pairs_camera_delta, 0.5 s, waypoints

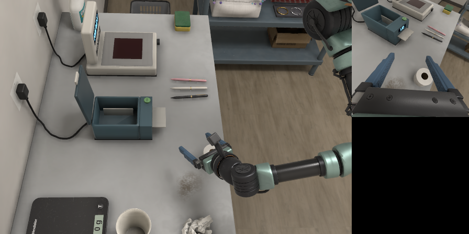R 58 77 1005, -41 -28 87, 86 -42 28, 80. Camera 1008, 5 -56 -83

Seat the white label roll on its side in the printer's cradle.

position x=+70 y=+54 z=+28 rotation rx=+2.6 ry=+4.4 rz=+14.7
